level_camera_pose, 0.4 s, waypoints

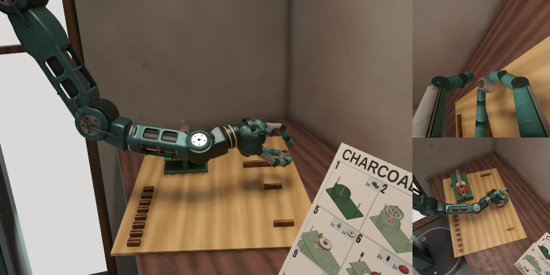R 184 463 1048, 82 50 28, -48 86 -16, 34, tips 0 -25 152, 23 13 153, -21 12 153. Base. Camera 562, -2 37 93, 100 5 0
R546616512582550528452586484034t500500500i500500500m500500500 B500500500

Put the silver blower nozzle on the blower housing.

R524590525581550532467583454019i488493495m511493495
